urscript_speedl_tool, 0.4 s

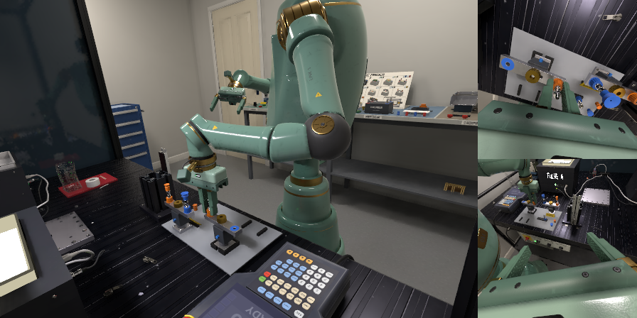R -70 154 1082, -33 53 -78, -94 -13 32, 110. L -106 345 597, 1 100 0, -80 1 60, 17. Base. Camera 450, -3 33 94, 100 8 0

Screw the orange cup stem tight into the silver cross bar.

speedl(in_tool([0.000, 0.000, 0.000, 0.00, 0.00, 0.00]), a=5) # right
rq_move(0) # right
speedl(in_tool([0.000, 0.000, 0.000, 0.00, 0.00, 2.11]), a=5) # left
rq_move(254) # left
set_base([0.000, 0.000, 0.000])
